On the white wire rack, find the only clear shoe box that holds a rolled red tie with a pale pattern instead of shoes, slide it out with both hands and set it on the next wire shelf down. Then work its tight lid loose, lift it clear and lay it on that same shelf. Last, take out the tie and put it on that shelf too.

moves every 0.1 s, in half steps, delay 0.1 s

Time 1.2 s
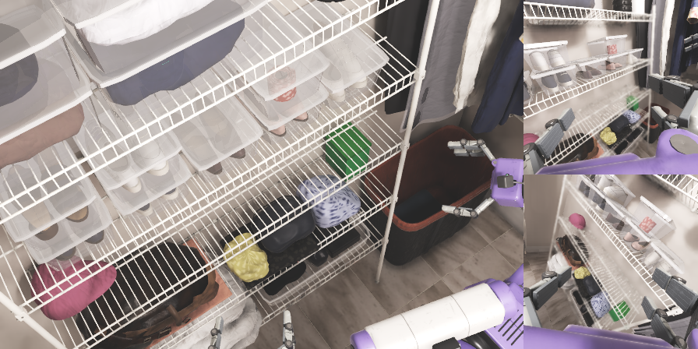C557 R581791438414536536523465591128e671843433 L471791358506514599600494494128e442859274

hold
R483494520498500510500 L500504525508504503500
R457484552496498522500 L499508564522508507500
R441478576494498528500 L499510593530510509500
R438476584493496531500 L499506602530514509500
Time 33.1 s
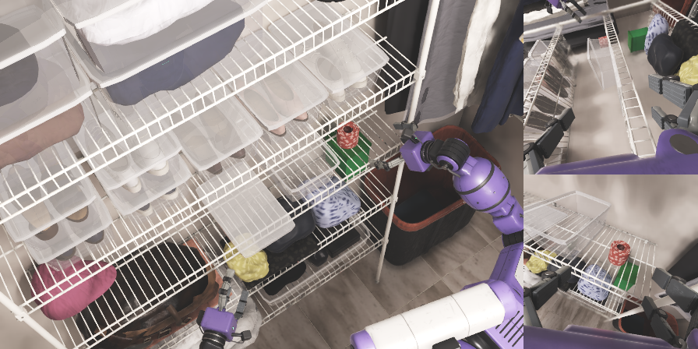C557 R561865513440559554567500575128e650883442 L448891422529500596500600500128e436854287

hold
hold
hold
hold
hold
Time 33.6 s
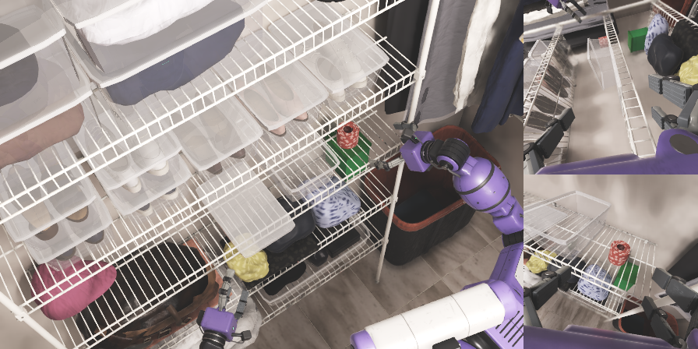C557 R561865513440559554567500575128e650883442 L448891422529500596500600500128e436854287

done
